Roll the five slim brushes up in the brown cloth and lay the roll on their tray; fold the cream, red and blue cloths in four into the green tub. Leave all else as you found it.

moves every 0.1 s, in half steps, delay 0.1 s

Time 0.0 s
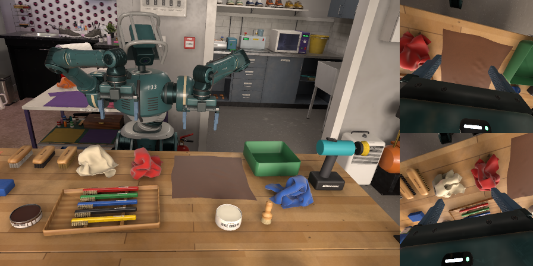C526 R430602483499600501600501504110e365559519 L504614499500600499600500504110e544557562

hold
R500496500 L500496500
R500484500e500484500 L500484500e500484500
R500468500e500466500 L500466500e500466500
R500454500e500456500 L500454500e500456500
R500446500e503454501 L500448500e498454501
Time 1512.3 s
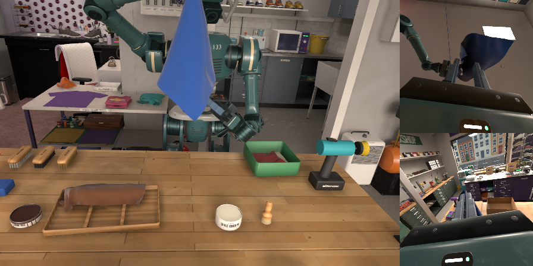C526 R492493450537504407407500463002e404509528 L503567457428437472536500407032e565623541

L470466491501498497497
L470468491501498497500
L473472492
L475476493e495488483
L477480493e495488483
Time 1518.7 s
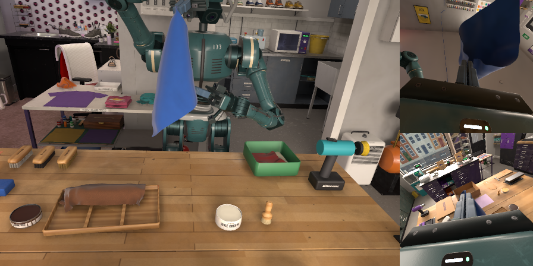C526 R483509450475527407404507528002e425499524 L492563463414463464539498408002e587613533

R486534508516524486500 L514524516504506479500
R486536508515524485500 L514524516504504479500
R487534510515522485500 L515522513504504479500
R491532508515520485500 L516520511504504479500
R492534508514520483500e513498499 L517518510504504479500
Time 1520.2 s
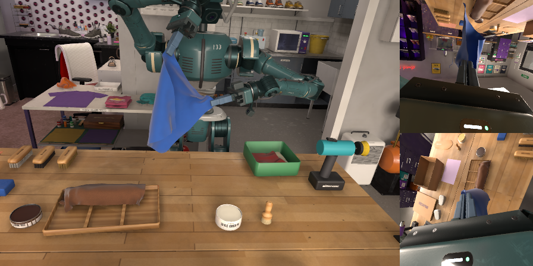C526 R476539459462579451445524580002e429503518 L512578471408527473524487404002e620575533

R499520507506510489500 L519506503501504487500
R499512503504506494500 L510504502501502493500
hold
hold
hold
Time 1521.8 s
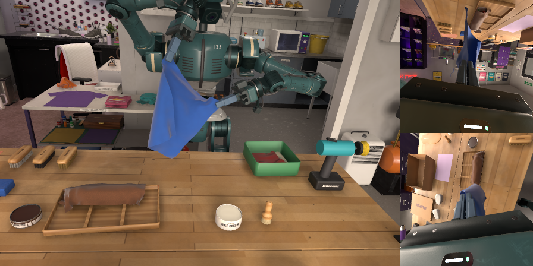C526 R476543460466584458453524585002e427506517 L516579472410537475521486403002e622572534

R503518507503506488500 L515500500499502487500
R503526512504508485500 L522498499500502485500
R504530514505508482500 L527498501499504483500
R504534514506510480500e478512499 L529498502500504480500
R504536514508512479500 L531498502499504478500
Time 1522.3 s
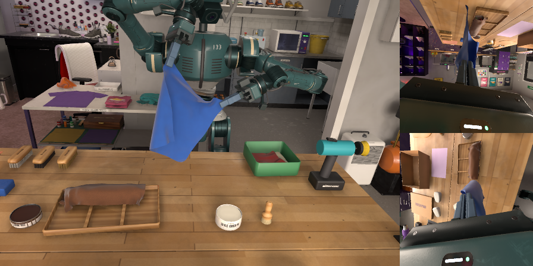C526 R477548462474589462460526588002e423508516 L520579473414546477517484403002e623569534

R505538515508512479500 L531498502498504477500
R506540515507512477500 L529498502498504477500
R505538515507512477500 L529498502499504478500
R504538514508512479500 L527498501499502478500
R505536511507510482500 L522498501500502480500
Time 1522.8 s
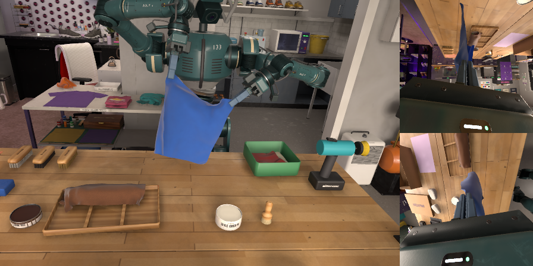C526 R478559467489595471476526594002e416514515 L529579473425563480510480402002e623563534

R504532509505508482500 L520498500501502482500
R501532508505508482500 L515498500501500482500e497478493
R501532508504506485500 L513496499500500485500
R501530506504506485500 L511494500500500485500
R502530505504506485500 L511496500500500485500
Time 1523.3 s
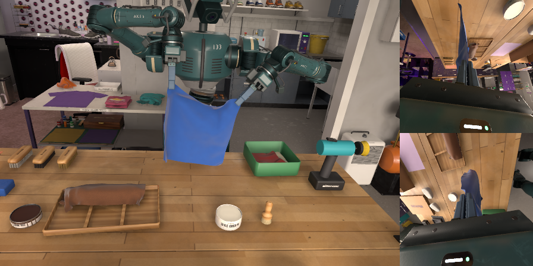C526 R479568469503597477488523596002e409520515 L534578473436574480506479402002e623558532

R502530505503506488500e482514504 L508496499501500487500
R502526504503506488500 L507496497501500488500
R502520504502504490500 L505496498500500489500
R500516504503502492500 L504498500500500491500
R501508502 L503498501
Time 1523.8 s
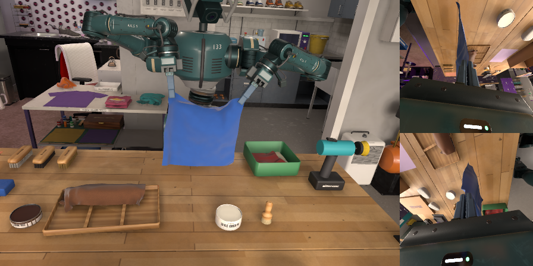C526 R479575471513597479496521598002e404525515 L536577473446582480504479402002e621555529

hold
hold
hold
L500500500
hold
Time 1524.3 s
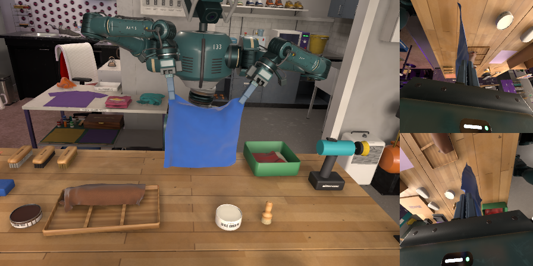C526 R479576471515597480496520598002e403526515 L536576473448583481504479402002e620554529

hold
hold
hold
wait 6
R494502507500502500500 L496502506
R488502512 L490502511
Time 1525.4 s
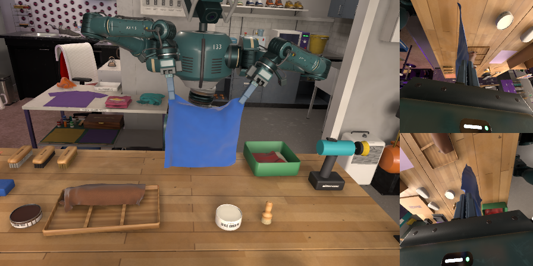C526 R479576471515597480496520598002e403526515 L536576473448583481504480402002e620554529

R483502516503500501500 L488502516502500499500
R482502519 L485502520
R481502521503500501500 L484502522503502501500
R478502525503500501500 L482502523504502500500
R476504526503500501500 L479504527504500500500
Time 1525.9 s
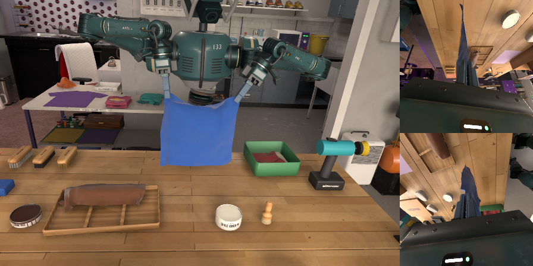C526 R474577476514597482497519598002e399527518 L532577478447583482504481402002e620555529

R474504526504500500500 L479504527
R475502528505502502500 L480504529503500501500
R475502528 L478504529504500500500
R473504529503500501500e476502526 L478504529504500500500
R472506530505500502500 L478502529504502500500e496492495
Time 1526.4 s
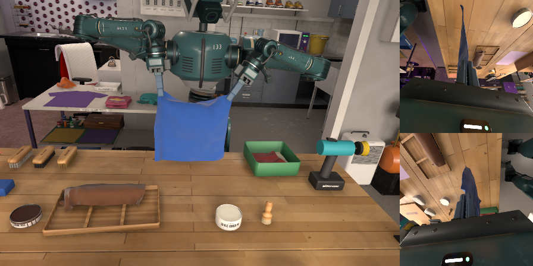C526 R467578484513598485497516599002e393529523 L526578486447584485504485401002e619555528

R473504527505500502500 L479502527
R476504526 L481502526503500501500
R478504525503500501500 L481504526504500500500
R478502525505500502500 L482504523
R481502521 L483502521
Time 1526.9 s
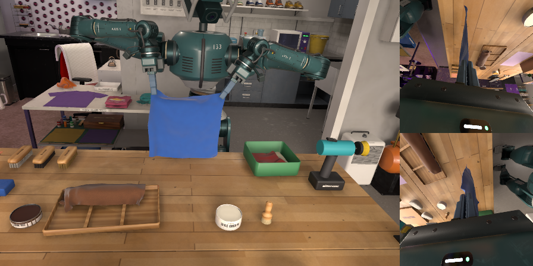C526 R461579491512599488497513599002e387530530 L521579493447584488504488401002e618553526

R484502518 L487502519503500501500
R485502515503500501500 L489502516
R488502512 L490502513
L494500507502500499500
R499500503
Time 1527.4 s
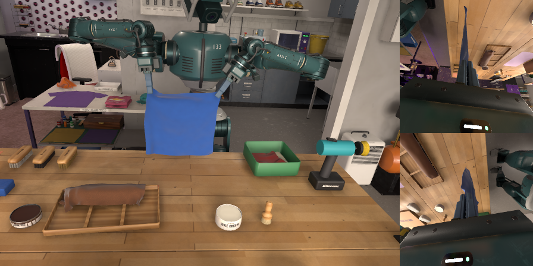C526 R456580495511599490497510599002e383532534 L517580497447584489504489401002e616553524

hold
hold
hold
hold
hold
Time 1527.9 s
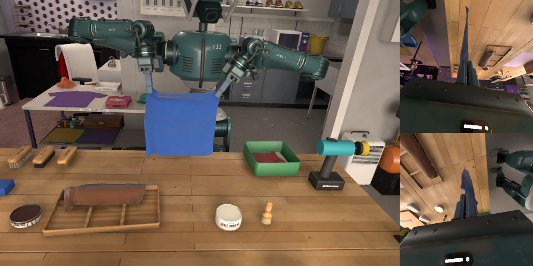C526 R456580496511599490496510599002e383532534 L517580497447584489504490401002e616553524

hold
hold
hold
hold
hold
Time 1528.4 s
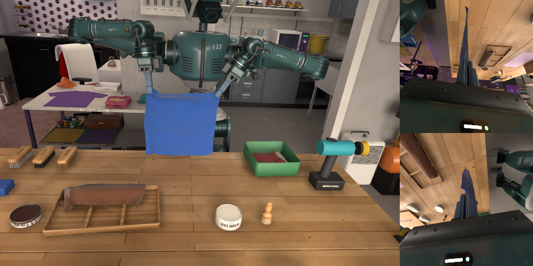C526 R456580495511599490497510599002e383532534 L517580497447584489504490401002e616553524

hold
hold
hold
hold
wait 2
R499510492497500499500 L500512491497502499500
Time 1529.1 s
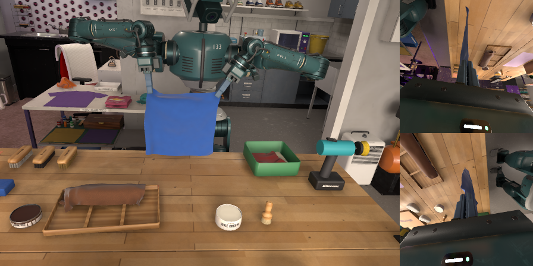C526 R457580495511599490496510599002e383532534 L517580497447584489504490401002e616553524

R499524483495500498500 L501524482495500498500
R500534476493500499500 L501532478493500499500
R501536473493500499500 L500536474493500499500
R501538471493500499500 L501540471495500498500
R500538470495500498500 L502538471495500498500
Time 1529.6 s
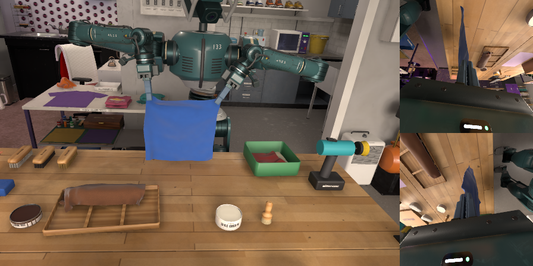C526 R457586491512598486497515599002e383535533 L518586493448584485504485401002e616556524

R500536470 L502536469
R502534469e509506485 L502536469499500498500
R503534466e509502485 L502534469
R500534465499500498500 L500532465499500498500
R500534465 L502534464e490506491
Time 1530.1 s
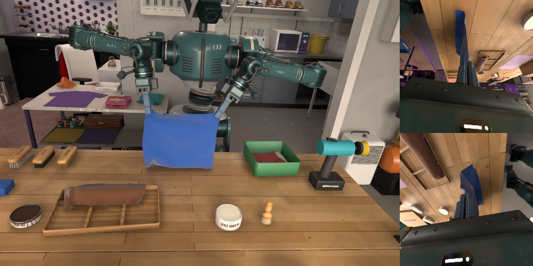C526 R457596482513598484497517598002e384538529 L518596484449585484503483402002e614561522

R501532462 L502534464
R501534462 L502532464
R501534462499500498500 L501534462
R499534463 L501536462
R499534463502500499500 L501534462502498499500
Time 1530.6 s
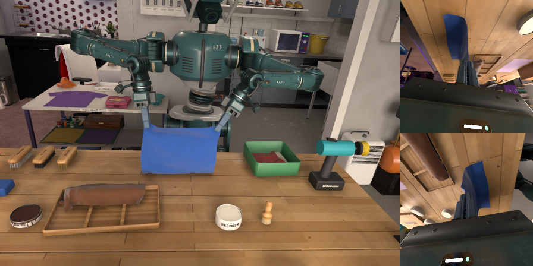C526 R457606472515598484497517598002e388542524 L518606474450585484503483402002e611565520

R501536462 L502536464
R503534462502500499500 L502536464502500499500
R501532467504500498500 L502534464504500498500
R500532470503500497500 L502530469504500500500
R501532471504500498500e520512480 L501530471504500500500
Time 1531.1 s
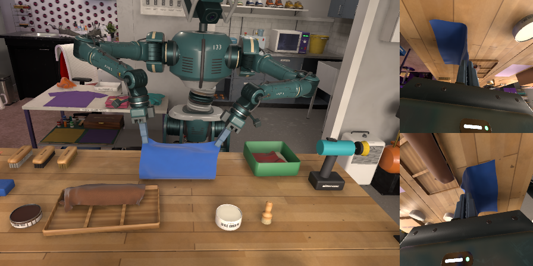C526 R458615462516598486496515599002e393546518 L519615464451586486504486401002e606569517

R501528473504500498500e519506483 L500528476504500500500
R502524479505500498500 L502526479
R500520485 L502520484503500501500
R499510492 L500510491
R499504498
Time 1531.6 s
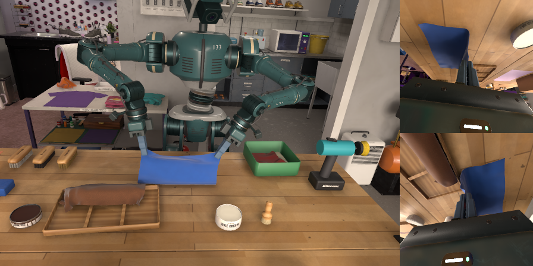C526 R458623455518598490496510599002e397549513 L519623457450586489504489401002e602573515

hold
hold
hold
L500500500
hold
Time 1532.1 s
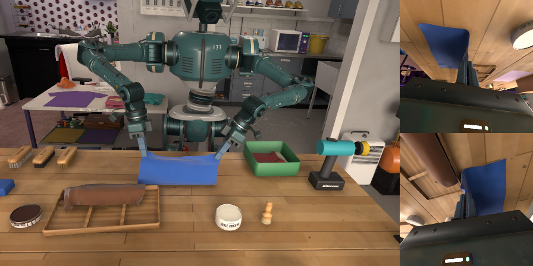C526 R458623455517598490497511599002e398550513 L519623457450586489504489401002e602573515

hold
R498506496 L498508501499500498500
R497514493499498498500 L495514504
R496518491 L494516507499498498500
R495516493497498499500 L496516506497496497500
R496514500494498501500 L496516511495496498500
R496512506492496501500 L496512517492498497500
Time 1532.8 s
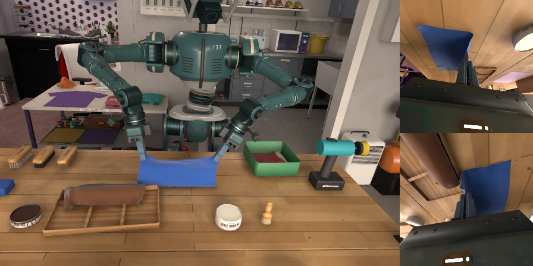C526 R457626454519598489495512599002e398552513 L518626458452587487505488401002e601574515

R494510511489496500500 L494508522490498498500e515494509
R495510518487498499500 L494508527488496499500
R496510521487498499500 L497510528488496497500
R496510521487496499500 L497512528485498496500
R496512521486496497500 L497514528485498496500
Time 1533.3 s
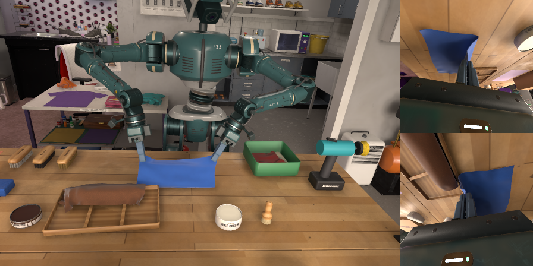C526 R456629457519596479493522597002e393552517 L517629464454586477508478403002e605574517

R497516523486498497500 L497516528486496497500
R498518525485500500500 L497518528486496497500
R496520526485498500500 L497520528485498496500
R496522526484498498500 L497522528484498494500
R498522525484500498500 L497522528485498496500
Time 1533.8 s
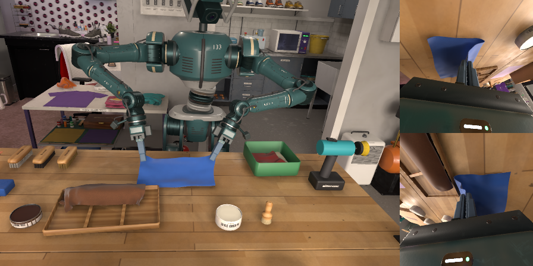C526 R455634464521592467491536593002e387555523 L516634472458583464510464407002e608578521

R498524525486500497500 L499522527485498496500
R497524523487500499500 L498524525487498495500
R495526524487500499500 L496526526487498495500
R497526523487500499500 L496526526487498495500
R498522521488500499500 L496522521488498497500
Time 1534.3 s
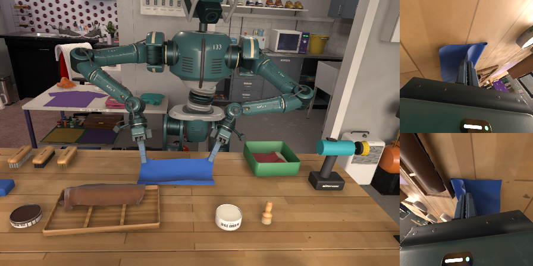C526 R454640471522586454491548587002e382560529 L515640479462579452509452413002e607585524

R498518516491500500500 L498516516490500498500
R499510507494500501500 L500510509495500498500
hold
R500500500
hold
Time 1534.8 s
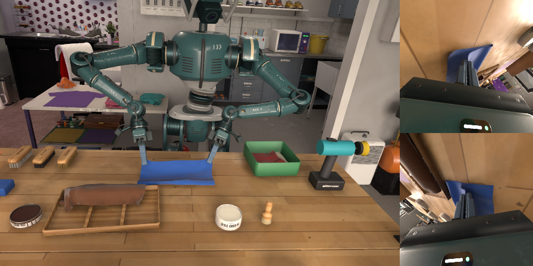C526 R454644474523582448491555583002e381564532 L514644483464576446509446417002e607590526

hold
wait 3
R500504504497500499500 L501504506497500499500
R499508512496500500500 L499508512495500498500
R497512519493500499500 L499512518495498498500
R497512519493500499500 L498512521493498499500
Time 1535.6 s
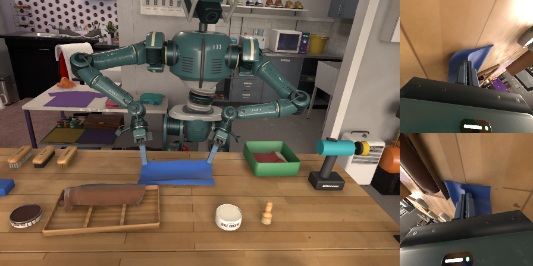C526 R454645476523581447491556582002e381565533 L514645484465576444509444418002e607591527

R499512518494500501500 L499512518493498499500
R499510513496500500500 L499510513495500498500
R499506507497500499500 L499506507
L499502503
hold
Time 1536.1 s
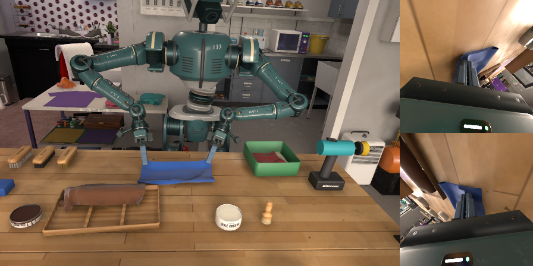C526 R454648479524579443492560580002e379568536 L514648488466573441508440420002e606595529

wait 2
R500500500500500500507 L500500500500500500510
L500500500500500500507
hold
R500500500500500500497 L500500500500500500497
hold
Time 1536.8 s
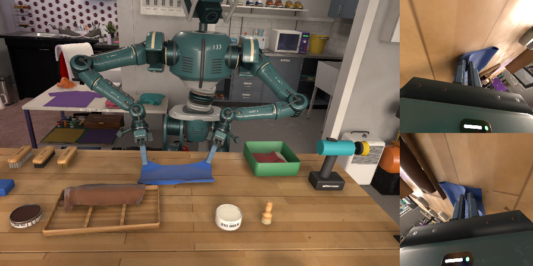C526 R454648479524579443492560580008e379568536 L514648488466574441508440420008e606595529

R500500500500500500506 L500500500500500500506
hold
hold
R500500500500500500497
hold
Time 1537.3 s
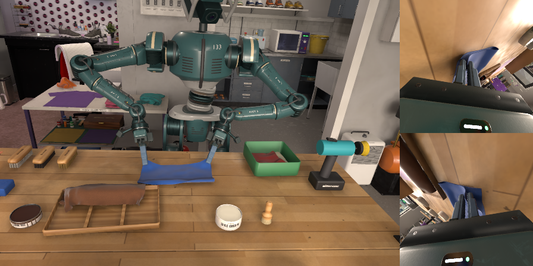C526 R454648479524579443492560580008e379568536 L514648488466574441508440420006e606595529

R500500500500500500505
hold
hold
hold
R500500500500500500507 L500500500500500500508
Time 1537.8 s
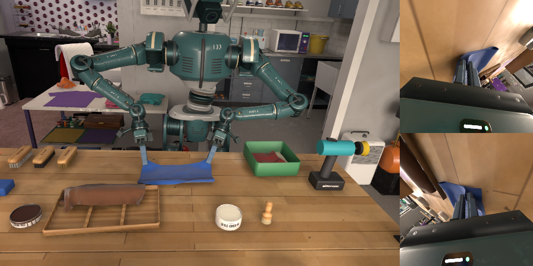C526 R454648479524579443492560580007e379568536 L514648488466574441508440420006e606595529

hold
hold
hold
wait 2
R500500509 L502498510e501494497
R498498521 L503496521501498497500e502498499
